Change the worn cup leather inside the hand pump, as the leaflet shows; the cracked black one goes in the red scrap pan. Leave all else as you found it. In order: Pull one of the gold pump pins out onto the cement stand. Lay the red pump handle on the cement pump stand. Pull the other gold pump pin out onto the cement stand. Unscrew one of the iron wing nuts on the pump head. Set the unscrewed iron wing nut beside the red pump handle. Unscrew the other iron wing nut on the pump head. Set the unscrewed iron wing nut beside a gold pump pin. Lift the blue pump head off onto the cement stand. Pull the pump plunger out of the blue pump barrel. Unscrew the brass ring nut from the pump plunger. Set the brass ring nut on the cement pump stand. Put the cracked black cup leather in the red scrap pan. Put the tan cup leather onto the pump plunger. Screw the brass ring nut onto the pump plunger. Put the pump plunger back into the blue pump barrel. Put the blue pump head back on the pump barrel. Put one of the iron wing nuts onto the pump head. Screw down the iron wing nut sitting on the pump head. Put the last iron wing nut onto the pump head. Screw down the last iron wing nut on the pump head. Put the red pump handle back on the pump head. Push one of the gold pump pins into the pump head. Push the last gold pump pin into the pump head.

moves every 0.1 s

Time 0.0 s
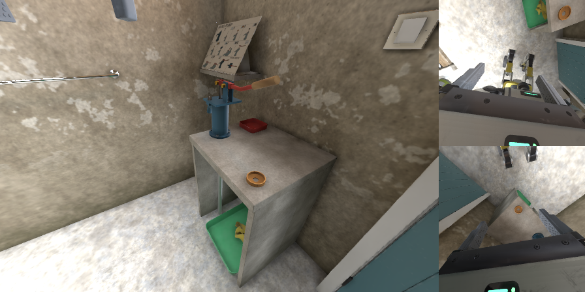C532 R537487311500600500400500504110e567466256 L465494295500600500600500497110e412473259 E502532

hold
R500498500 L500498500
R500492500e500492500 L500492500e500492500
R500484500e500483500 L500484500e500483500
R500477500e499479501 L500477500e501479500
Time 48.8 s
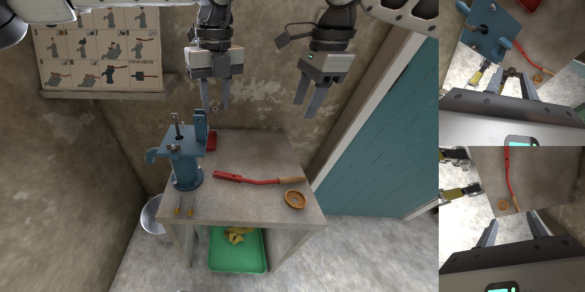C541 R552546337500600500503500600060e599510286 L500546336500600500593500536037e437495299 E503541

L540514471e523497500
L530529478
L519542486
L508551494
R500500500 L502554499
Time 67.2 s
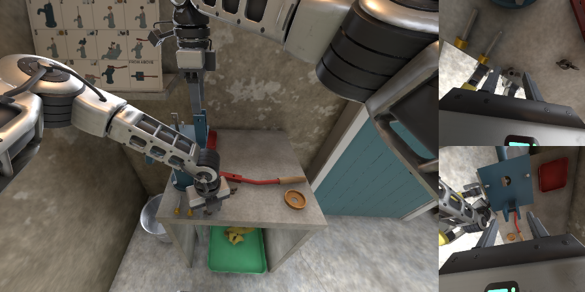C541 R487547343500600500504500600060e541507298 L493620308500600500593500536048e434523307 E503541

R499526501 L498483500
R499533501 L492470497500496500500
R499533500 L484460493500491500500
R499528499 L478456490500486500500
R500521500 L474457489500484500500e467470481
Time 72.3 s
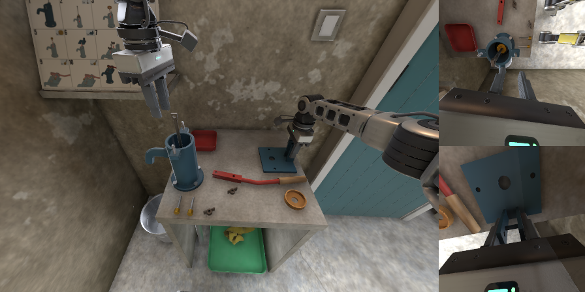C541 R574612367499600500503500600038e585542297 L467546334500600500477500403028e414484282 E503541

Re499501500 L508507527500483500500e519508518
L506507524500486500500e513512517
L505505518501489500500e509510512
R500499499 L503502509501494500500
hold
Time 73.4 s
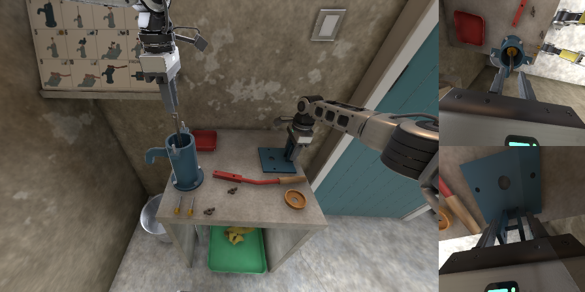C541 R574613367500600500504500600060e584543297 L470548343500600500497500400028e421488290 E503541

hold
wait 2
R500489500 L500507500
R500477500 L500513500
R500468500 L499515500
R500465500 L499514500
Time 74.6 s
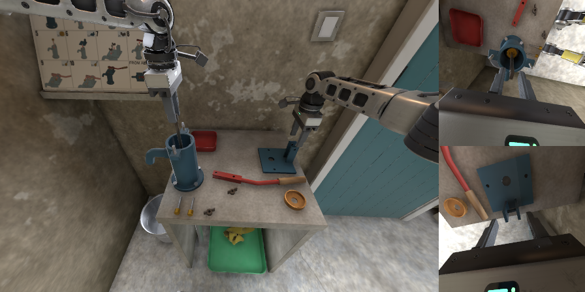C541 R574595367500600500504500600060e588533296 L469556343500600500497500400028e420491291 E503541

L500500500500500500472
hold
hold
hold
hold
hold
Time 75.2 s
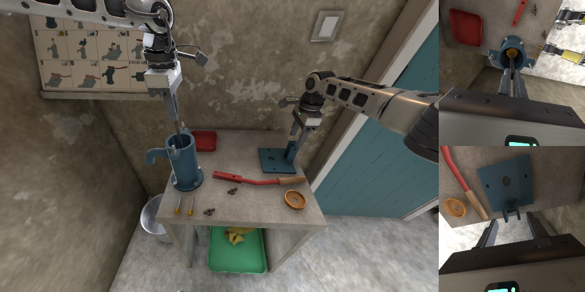C541 R574595367500600500504500600060e588533296 L469556343500600500497500400007e420491291 E503541

R500499486 L500486500
R500499470 L500471500
R501497457 L502456500
R500497448 L502448499
R499497445e539494465 L500448500e504492494
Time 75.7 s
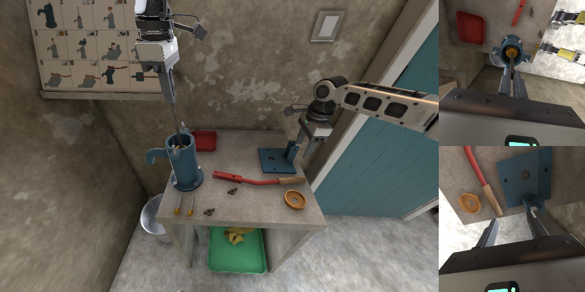C541 R574594349500600501504499600060e606532284 L469540343499600499497499400007e423487289 E503541

R500497447e532494467 L500450500e511488492
R500498457 L500453500e515485491
R500499470 L504455498e516487493
R500500484 L517469493e517490495
L532484486e519492496
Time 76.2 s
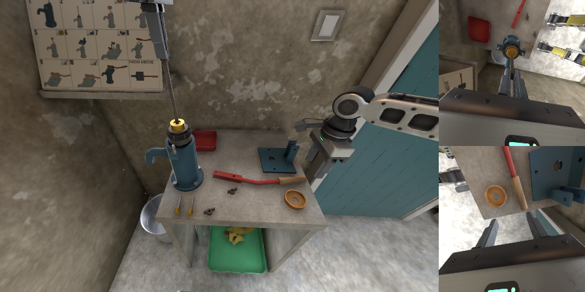C541 R574593330500600501504499600060e617530272 L471518343499600500497500400007e431480286 E503541

L543494481e520493497
R499500499500500501497 L546499479e522494498
R495501497501500504497 L545503479500502500500e523495498
R492504495501501507500 L544507480500504500500e524497499
R486507493501503512500 L542513481500508500500e522501501
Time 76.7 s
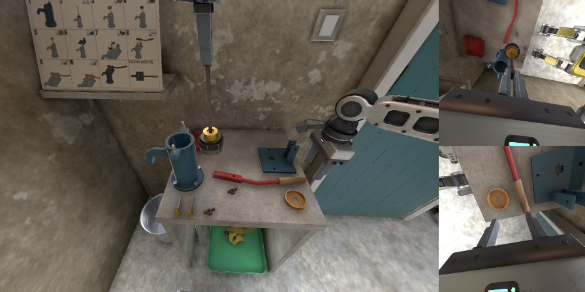C541 R572594328495600501504499600057e618531270 L497519331500600500493500400007e443477285 E503541

R481509490502504516500 L539519482500513500500e520504503
R479509488503503518500 L532523485500516501500e517506505
R479509488503503519500 L526524488500517501500e514507506
R479509489503504519500 L523524489500517500500e513507506
R479509489503504518500 L523524489499517500500
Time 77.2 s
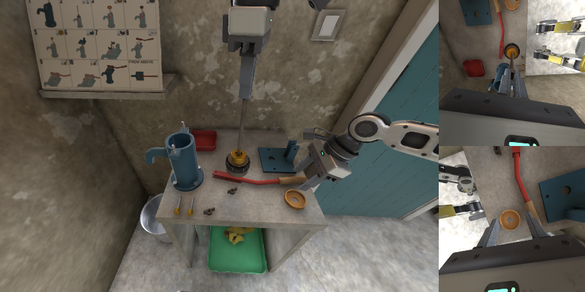C541 R561599323462592507512497599057e623536261 L514533324500600501465501406007e451481288 E503541

R479508488503504518500 L523523489499518500500
R479508488502504519500 L523524489500518500500
R479508489502503519500 L523524489500517500500
R479508489503503518500 L522525489500516501500
R480507489503504517500 L518526492500513500500
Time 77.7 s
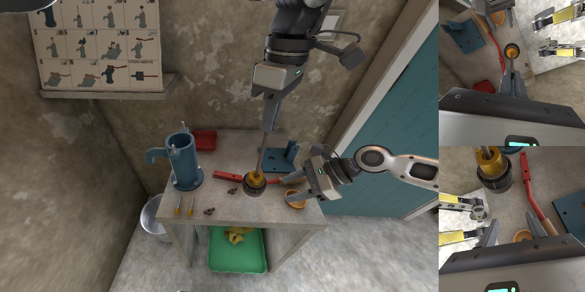C541 R549604316433573515520498598057e626541253 L527549318500600500436500423007e460487292 E503541

R483506490502503516500 L512525494500510500500
R488504493502502512500 L506521496
R493502496501502507500 L502518498499502501500
R496501497 L500514500
R498500499500500501500 L500513499
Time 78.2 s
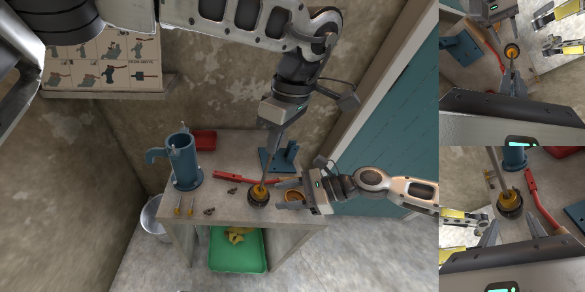C541 R543606313422559520524500597057e626545249 L531562316500600500429500430007e463493295 E503541

L500513499
L500512499
L499505500
R500500499
hold
hold
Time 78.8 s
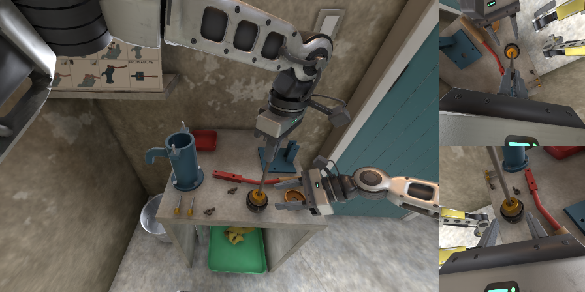C541 R543606313421559520524500597057e626545249 L531568316500600500429500430007e464495296 E503541

hold
R485503504
R470507508
R468508508
R474506506e490504522
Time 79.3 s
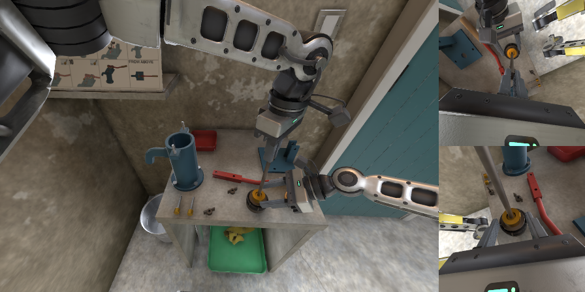C541 R532609316421559519524500597057e623548257 L531568316500600500429500430007e464495296 E503541

R486503503
R496500501
hold
hold
R500500499500500500460
R500500499500500500460
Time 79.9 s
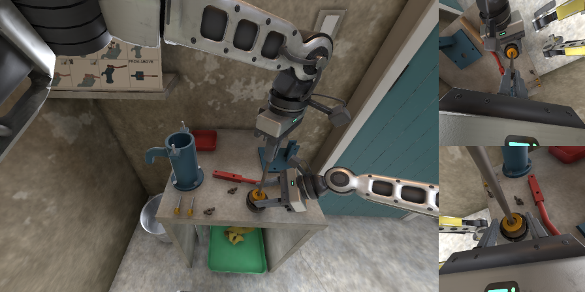C541 R529609316422559520524500597055e621548260 L531567316500600500429500430007e464495296 E503541

R500500500500500500460
R500500500500500500490
R500500500500500500490
R500500500500500500490
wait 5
L500498500500523500500
L500498500500545500500
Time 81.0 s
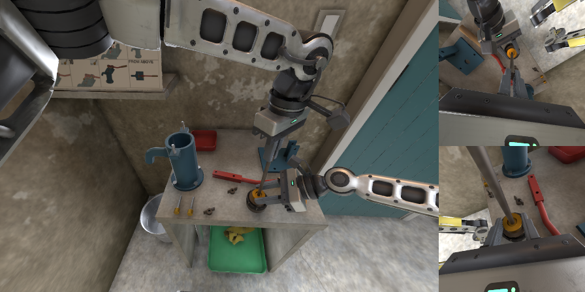C541 R530609317422559520524500597039e621548260 L531567316500600500414500449007e464496297 E503541

L500498499500552500500
L499498499500549500500
L499498499500531500500
hold
L500498500
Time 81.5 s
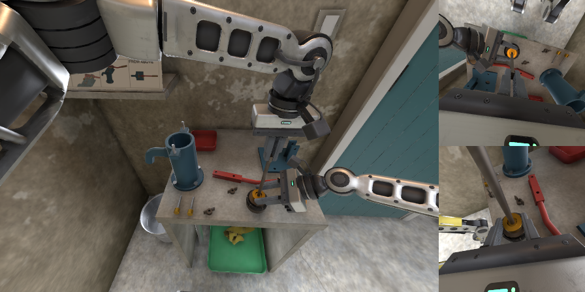C541 R529609316422559520524500597039e621548261 L531567316500600500400500503007e462500300 E503541

R500500500500500500500
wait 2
L500498500500522500500
L500498500500544500500
L500498500500551500500e499507504
L500498500500552500500
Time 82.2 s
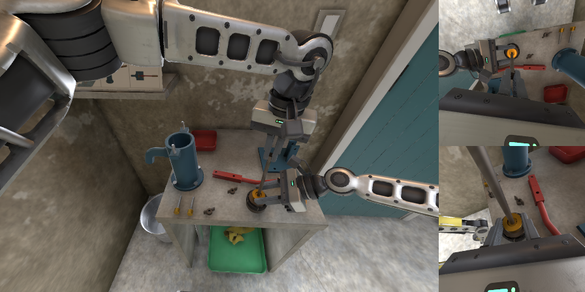C541 R529609316421559520524500597039e621548260 L531567316500600500415500553007e461503301 E503541

R501500500 L500498500500552501500
L499498500500552501500
L499498500500552501500
L499498500500552501500
L499498500500552501500
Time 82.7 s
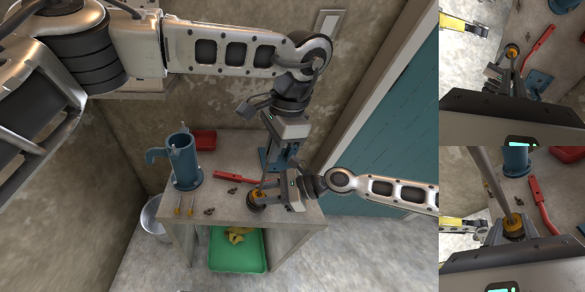C541 R529609316421559520524500597039e621548261 L531568316501600500498500600007e460508303 E503541

L499498500500552501500
L499498500500552501500
L499498500500552501500e500504501
L499498500500552501500
R501500499 L500498500500552500500
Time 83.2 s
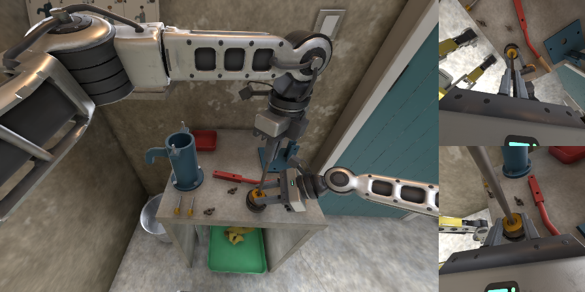C541 R529609317421559520524500597039e621548261 L531568316500600500583500556007e460512304 E503541

L500498501500552500500
L500498501500552501500
L500498500500552500500
L500498500500552500500
L500498500500552500500
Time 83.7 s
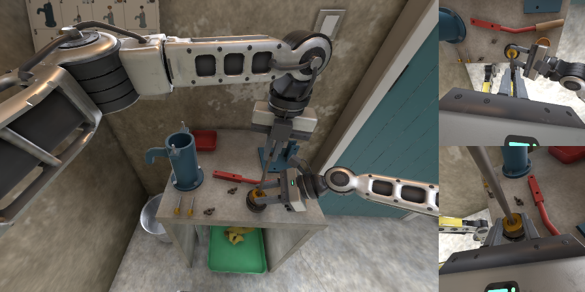C541 R529608317421559520524500597039e621548261 L531567316500600499592500462007e460516305 E503541

L500501500500548500521
L500501500500530500500
hold
hold
L500501499500497500500
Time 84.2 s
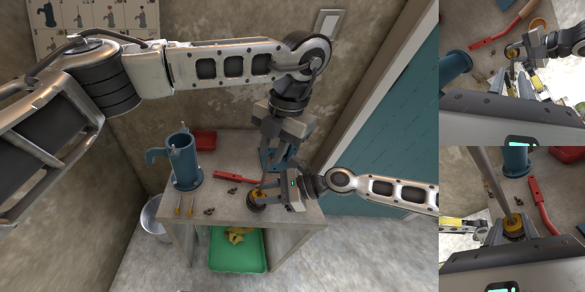C541 R529609317421559520524500597039e621548261 L531568316500600500566500425028e460518306 E503541

L500501500500478500500e500494499
L500500500500458500500
L500499499500450500500
L500500500500449501500
L500500500500449500500
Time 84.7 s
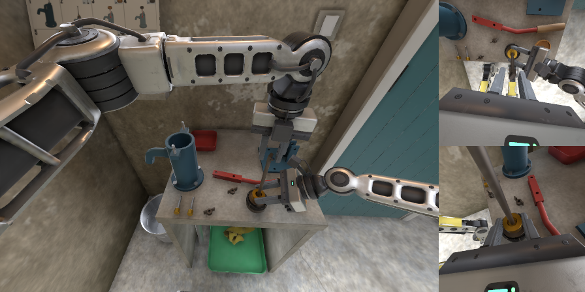C541 R529609317421559520524500597039e621548261 L531568316500600500597500477028e460515305 E503541

L501500500501449500500
L500500500501449500500
L500500499500449500500
L500500500500449499500
L500500500500449500500
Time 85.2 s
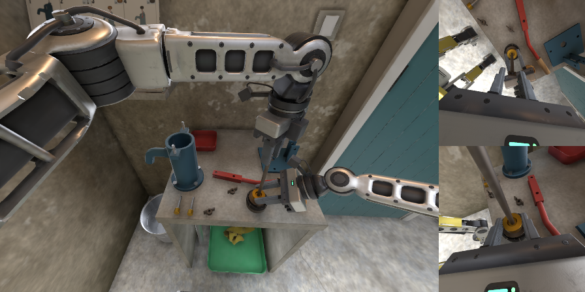C541 R529609317421559520524500597039e621548261 L531568316500600500567500575028e460512304 E503541

L500499500500449500500e501490497
L501499500500448500500
L500500499500448500500
L500500500501449500500
L500500500501449500500
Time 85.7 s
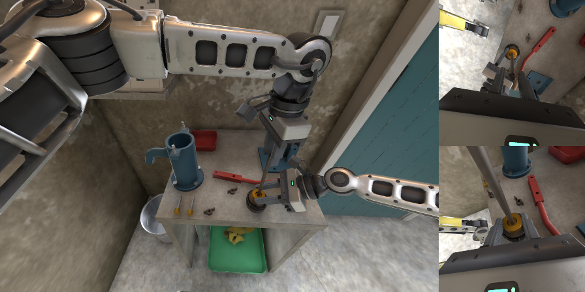C541 R529609317421559520524500597039e621548261 L531568316500600500484500599028e460507303 E503541

L500500500500449500500
L500500500500449500500
L500500500500449500500e502488494
L500500500500449500500
L500499500500449500500
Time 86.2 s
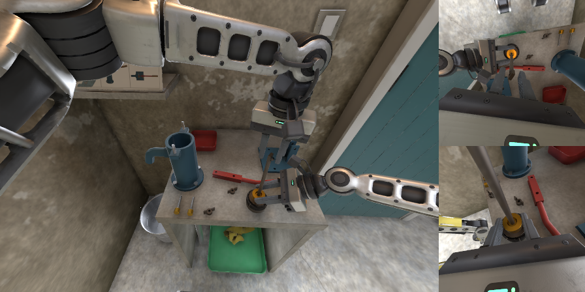C541 R529608317421559520524500597039e622548261 L531568316500600500406500533028e462502300 E503541

L500499500501448500500
L500500500501448500500
L500500500500449500500
L500500500500453500500
L500500500500471500500
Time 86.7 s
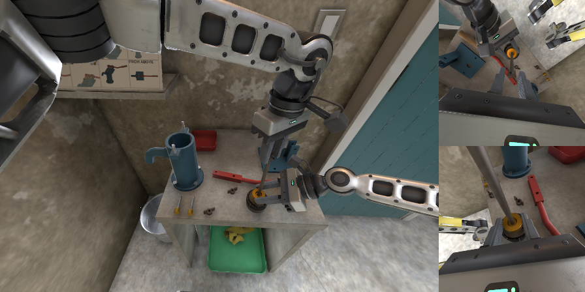C541 R529608317421559520524500597039e622548260 L531568316500600500419500441028e463496297 E503541

L500500499500490500500
hold
L500500500500500500472
hold
hold
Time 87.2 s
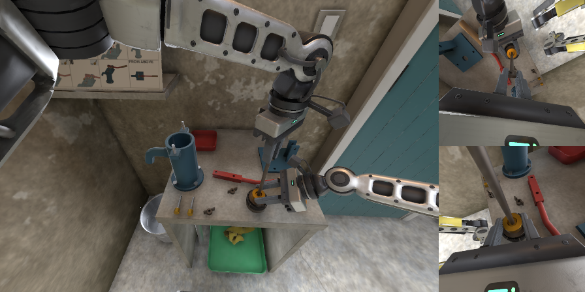C541 R529608317421559520524500597039e622548260 L531568316500600500425500434016e464496297 E503541

hold
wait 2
L500500500500522500500
L500500500500545500500
R500500500 L500500500500552500500
L500500501500552500500
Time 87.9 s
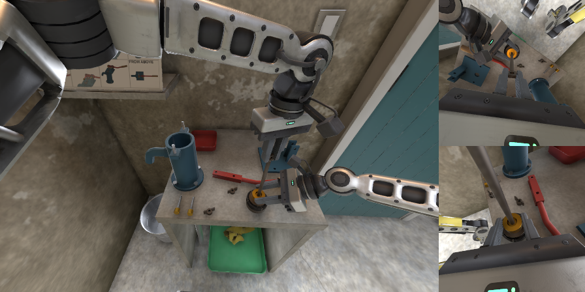C541 R529608316421559520524500597039e622548261 L531568316500600500402500481017e462499299 E503541

L500500500500552500500
L500500500500552500500
L500500500499552500500
L500500501499552500500e499507503
L500500500500552500500
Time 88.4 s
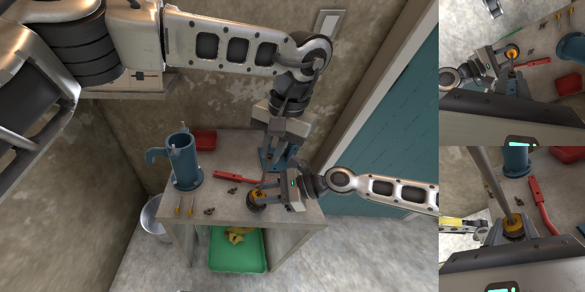C541 R529608317421559520524500597039e622548261 L531568316500600500431500572017e461505302 E503541

L500500500500553500500
R501500500 L500500500500553500500
L500500501500552500500
L500500500500552500500
L500500500500552500500
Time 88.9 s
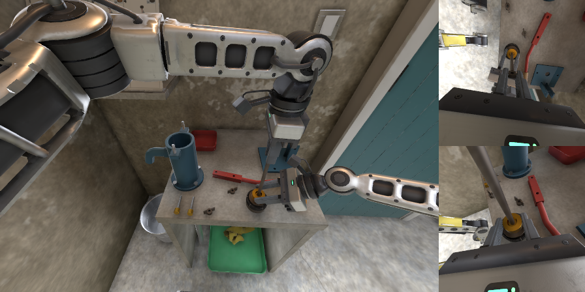C541 R529608317421559520524500597039e621548261 L531568316500600500513500599017e460509304 E503541

L500500500500552500500
L500500501500552500500
L500500501500553500500
L500500500500553501500
R501500499 L500500500500552501500
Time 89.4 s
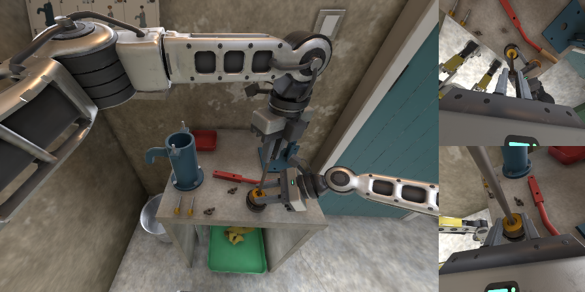C541 R529608317421559520524500597039e622548261 L531568316500600500594500534017e460514305 E503541

L500500500500552501500
L499500500500552500500
R500500499 L500500500500552500500e500503501
L500500501500553501500
L500500501500549501511
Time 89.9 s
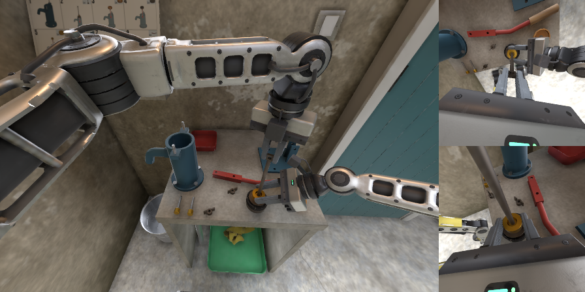C541 R529608317421559520524500597039e622548261 L531568316500600500585500448017e460517306 E503541

L500500500500530500500
L500500500500507500500
L500500499500480500500
L500500499500459500500
L500500500500450500500
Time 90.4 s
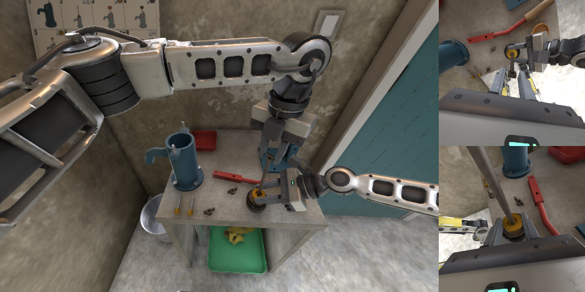C541 R529608317421559520524500597039e622548261 L531568316500600500583500444028e460517306 E503541

L501500500500449500500
L501500500500449500500e501492498
L500500500500448500500
L500500499500448500500
L500500500500449500500
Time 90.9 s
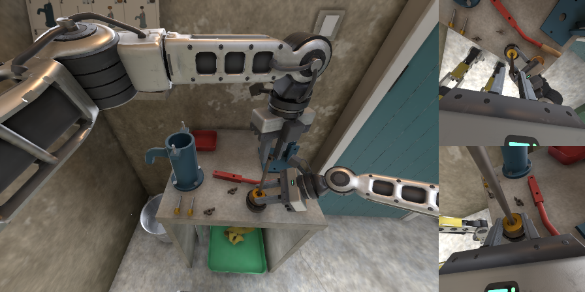C541 R529608317421559520524500597039e622548261 L531568316500600500592500538028e460513305 E503541

L500499500500449500500
L500500500500449500500
L500500500500449500500
L500500500501449500500
L500500500501449500500e501488496
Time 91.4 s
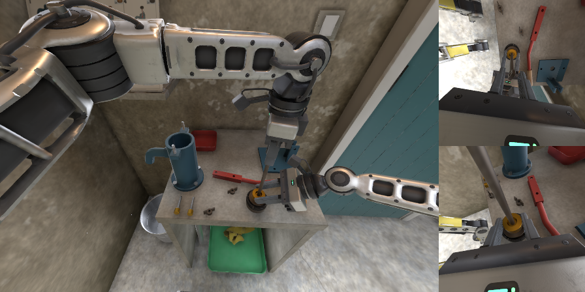C541 R529608317421559520524500597039e622548261 L531568316500600500520500598028e460510304 E503541

L500500499500449500500
L500499499500448500500
L500500500500448500500
L501500500500449500500
L500500500501449500500
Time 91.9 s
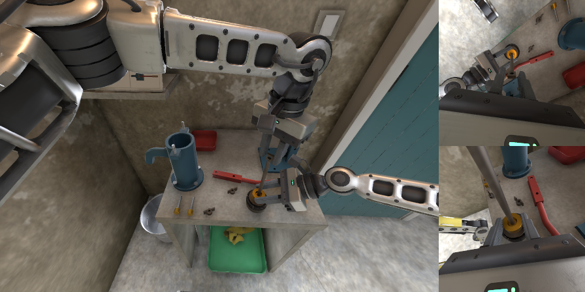C541 R529608317421559520524500597039e622548261 L531568316500600500430500571028e461505302 E503541

L500500500501449500500
L500500500500449500500
L500499500500449500500
L500500500500449500500
L500500500500449500500
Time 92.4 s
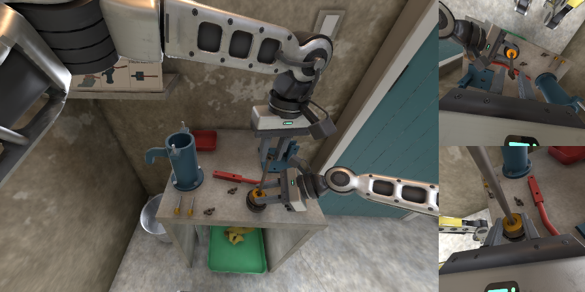C541 R529608317421559520524500597039e622548261 L531568316500600500400500491028e462500299 E503541

L500500500500452500500e504487492
L500500500500470500500
hold
L500500500500499500500
L500500500500500500472
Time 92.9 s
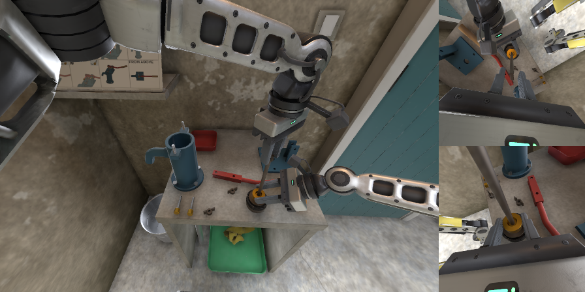C541 R529608317421559520524500597039e622548260 L531568316500600500421500439028e464497297 E503541

hold
hold
hold
hold
hold
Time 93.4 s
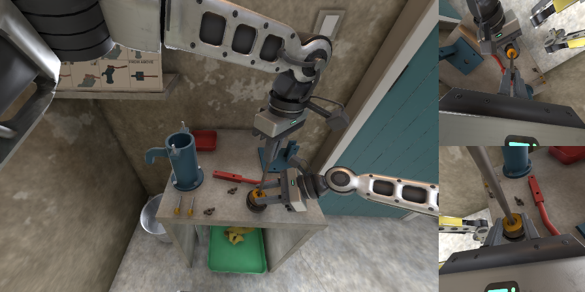C541 R530608316421559520524500597039e622548260 L531568316500600500420500440007e463497297 E503541

L500500500500522500500
L500500500500544500500
R500500500 L500500500500551500500
L500500500500552500500
L500500500500552500500
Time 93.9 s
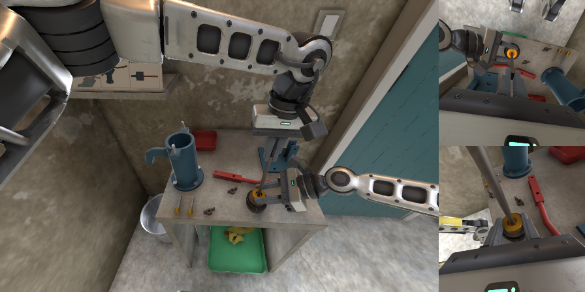C541 R529608316421559520524500597039e622548261 L531568316500600500401500517007e462501300 E503541

L500500500500552500500
L500500500500553500500
L499500500500553500500
L499500500500552500500
L500500500500552501500
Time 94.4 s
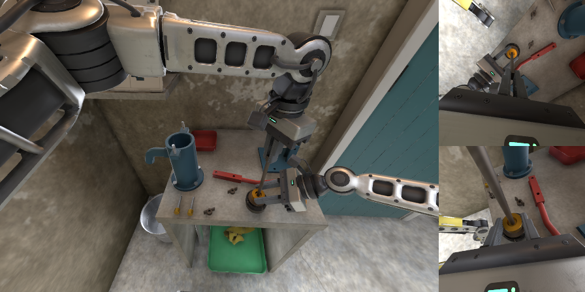C541 R529608316421559519524500597039e622548261 L531568316501600500461500592007e460507303 E503541

L500500501500552501500
R501500500 L500500500500552501500
L499500500500552501500
L499500500500552501500
L499500501500552501500e500504501
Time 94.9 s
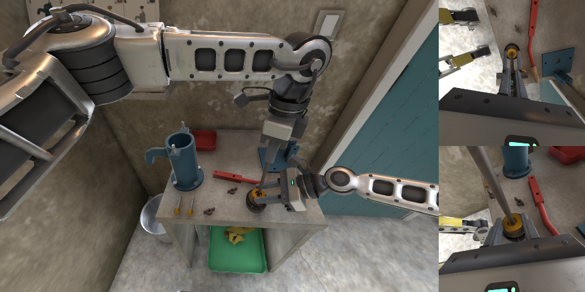C541 R529608317421559520524500597039e622548261 L531568316500600500555500583007e460512304 E503541

L500500501500553501500
L500500501500553500500
L500500500500552500500
R501500499 L500500500500552500500
L500500501500552500500
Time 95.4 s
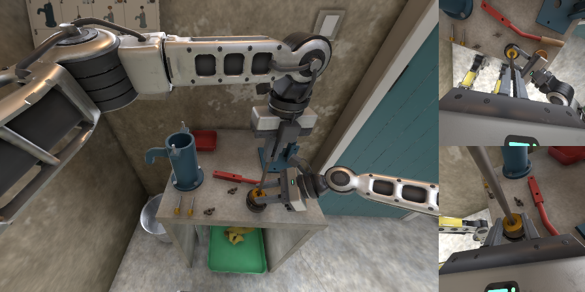C541 R529608317421559520524500597039e622548261 L531568316500600500600500508007e460515305 E503541

L500500501500552500500
L500500501500552500500
L500500500500552500500
L500500500500549500521
L501500500500531500500
